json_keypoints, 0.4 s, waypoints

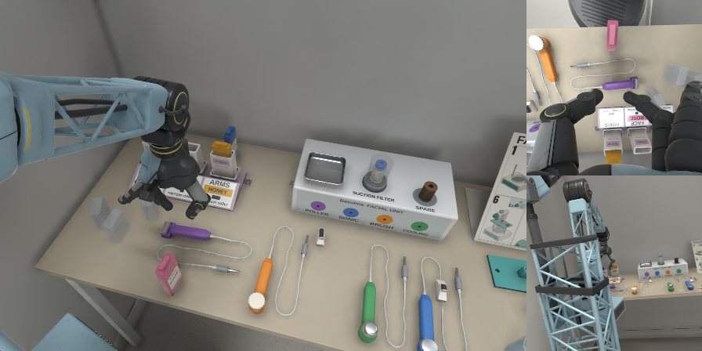R 456 141 194, -8 2 -100, -20 98 4, 34, tips 0 -32 175, 30 120 161, 0 26 176, -30 118 163. Camera 163 -264 831, 56 34 -75, 52 -86 -1
{"arm": {"points": [465.1, 138.2, 314.1, 461.4, 114.3, 193.4, 450.3, 167.5, 195.5], "thumb": [0.0, -31.6, 174.9], "index": [30.3, 119.7, 161.4], "middle": [0.0, 26.1, 176.3], "ring": [-30.3, 117.6, 163.1]}}

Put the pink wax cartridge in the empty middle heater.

{"arm": {"points": [371.1, 113.5, 281.3, 363.0, 86.9, 160.8, 352.7, 145.3, 163.2], "thumb": [0.0, -32.6, 175.9], "index": [30.3, 124.7, 156.6], "middle": [0.0, 30.1, 178.3], "ring": [-30.3, 124.4, 157.0]}}
